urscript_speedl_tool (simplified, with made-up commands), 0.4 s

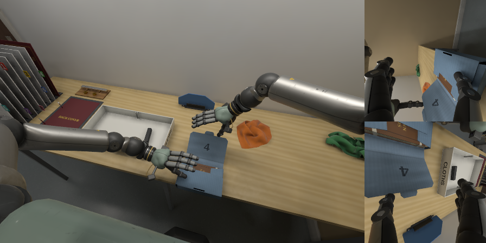R 117 555 441, -56 82 4, -82 -57 5, 126, tips 0 -76 145, 23 74 147, 0 74 147, -23 74 147. L 21 582 253, 92 23 -32, -22 97 8, 126, tips 0 72 145, 23 -74 147, 0 -74 146, -23 -74 147. Base. Camera 698, 0 76 66, 100 0 0

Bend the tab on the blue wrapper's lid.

right: speedl(in_tool([0.072, 0.049, -0.049, 0.00, 0.00, 0.00]), a=5)
right: rq_move(1)
right: set_thumb([0.000, 0.000, 0.000])
right: set_index([0.000, 0.000, 0.000])
right: set_middle([0.000, 0.000, 0.000])
right: set_ring([0.000, 0.000, 0.000])
left: speedl(in_tool([0.000, 0.000, 0.000, 0.00, 0.00, 0.00]), a=5)
left: rq_move(0)
left: set_thumb([0.000, -0.006, 0.005])
left: set_index([0.000, 0.000, 0.000])
left: set_middle([0.000, 0.000, 0.000])
left: set_ring([0.000, 0.000, 0.000])
set_base([0.000, 0.000, 0.000])
